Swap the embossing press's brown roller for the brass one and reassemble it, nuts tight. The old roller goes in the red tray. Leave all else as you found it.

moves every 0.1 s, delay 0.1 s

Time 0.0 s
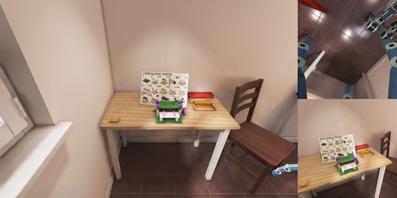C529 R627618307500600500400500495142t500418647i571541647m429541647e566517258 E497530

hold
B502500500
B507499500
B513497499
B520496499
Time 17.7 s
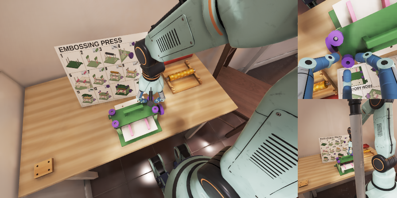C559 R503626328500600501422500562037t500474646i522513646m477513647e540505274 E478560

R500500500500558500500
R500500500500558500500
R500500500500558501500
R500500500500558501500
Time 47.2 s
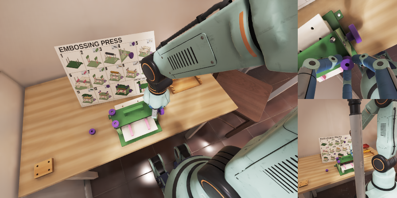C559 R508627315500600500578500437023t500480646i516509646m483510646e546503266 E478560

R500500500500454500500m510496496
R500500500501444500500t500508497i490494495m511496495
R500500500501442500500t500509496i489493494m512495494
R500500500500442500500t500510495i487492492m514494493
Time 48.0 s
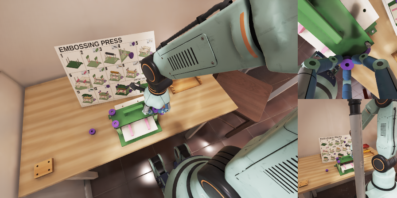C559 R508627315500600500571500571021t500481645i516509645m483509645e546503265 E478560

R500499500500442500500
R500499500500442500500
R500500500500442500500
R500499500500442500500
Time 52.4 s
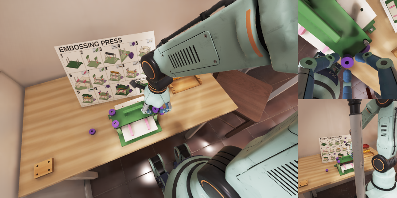C559 R508625315500600500587500549036t500474647i522513647m477513647e546503264 E478560

R500503500500559500500t500506500i496498500m505497500
R500503500500558500500m509495500
R500503500500554500500t500506500i495497500m504497500
R500502500500534500500t500506500i496497500m505497500
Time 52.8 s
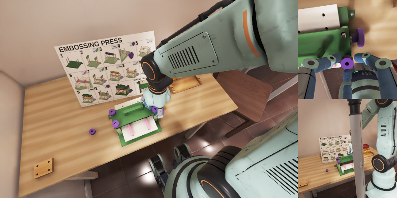C559 R508626315500600500593500464029t500478647i520512647m481511647e546503265 E478560

R500501500500512500500t500501500i496497500m500500499
Rt500504498i496498498m505497498
Rt500508496i490495495m511493495
Rt500511495i489494494m513492494
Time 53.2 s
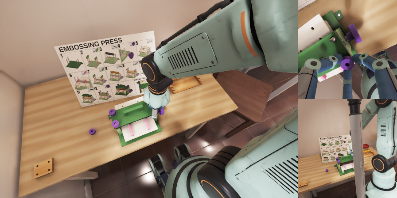C559 R508627315500600500578500437023t500480647i517509646m483510647e546503265 E478560

hold
R500499500500496500500t500509496i490495495m511493494
R500499500500476500500
R500499500501454500500
R500498500501444500500t500510495i489494494m512492493
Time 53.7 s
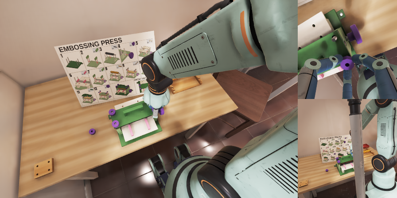C559 R508627315500600500587500450022t500481647i516509646m484510646e546503265 E478560

R500498500500441500500t500512495i487493493m514491492
R500499500500442500500t500513494i485493492m516491491
R500499500500442500500i485492492
R500498500500442500500m516490491
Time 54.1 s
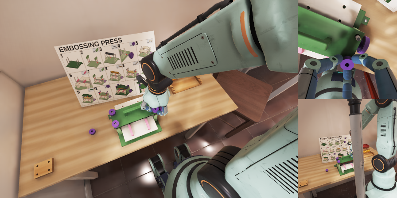C559 R508627315500600500594500533021t500481646i516509646m484509646e546503265 E478560

R501498500500442500500
R501499500500442500500
R500499500500441500500
R500498500500442500500
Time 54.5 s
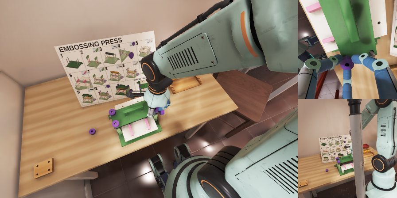C559 R508627315500600500534500594021t500481646i516509646m484509646e546503265 E478560

R501498500500442500500
R501499500500442500500
R501499500500441500500
R500498500500442500500
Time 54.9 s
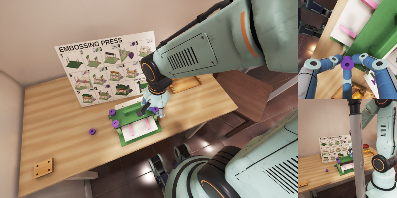C559 R508627315500600500449500586021t500481646i516509646m484509646e546503265 E478560

R500498501500443500500
R500499501500441500500
R500499501500442500500
R500498501500442500500
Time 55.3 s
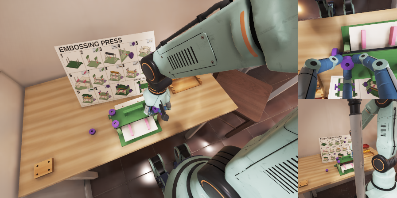C559 R508627315500600500401500516021t500481646i516509646m484509646e546503266 E478560

R500498500500442500500
R500499500500442500500
R500499501500442500500
R500498500500442500500
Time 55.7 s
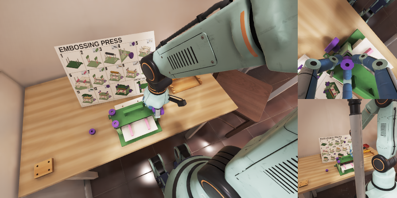C559 R508627315501600500425500434021t500481646i516509646m484509646e546503265 E478560

R500498500500442501500
R500499500500442501500
R500499500501447500500i485494492
R500498500501466500500
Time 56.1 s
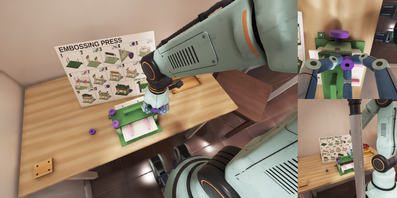C559 R508626315500600500503500400021t500481646i516509646m484509646e546503265 E478560

R500495500500488500500
R500492500
R500490500
R500487499
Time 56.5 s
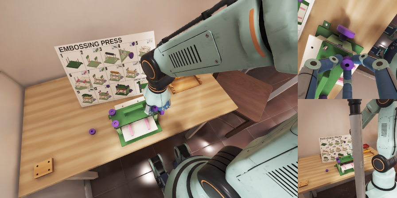C559 R508624315500600500533500406021t500481646i516509646m484509646e547503264 E478560

R500486500
R500491500
hold
hold
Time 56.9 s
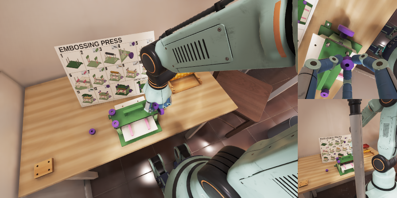C559 R508619315500600500532500405021t500481646i516509646m484509646e549502260 E478560

hold
R482491500500516500500
R462483501500532500500
R451487501499538500500
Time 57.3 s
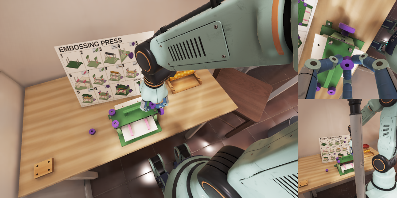C559 R502616315500600501516501401021t500481646i516509646m484509646e549502261 E478560

R448496501499538500500
R446500501500538500500
R447501501500538501500
R447504501500539501500
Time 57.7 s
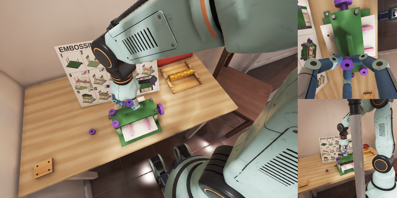C559 R479614316501600500460501408021t500481646i516509646m484509646e540504271 E478560

R448509501500538501500
R448512501500538501500
R449515501500538501500
R453522501500538501500
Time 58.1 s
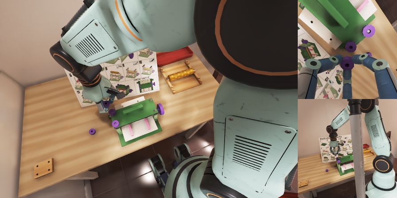C559 R456618316501600500416501445021t500481646i516509646m484509646e524510279 E478560

R458531501500538501500
R462538501500539501500
R467542501500539501500
R475544501500539501500
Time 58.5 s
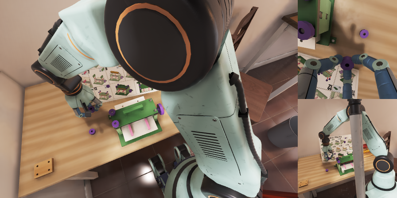C559 R438632317501600500400501501021t500481646i516509646m484509646e506520286 E478560

R482544501500538501500
R490539501501538501500
R496533501501536501500
R500523501500522501500
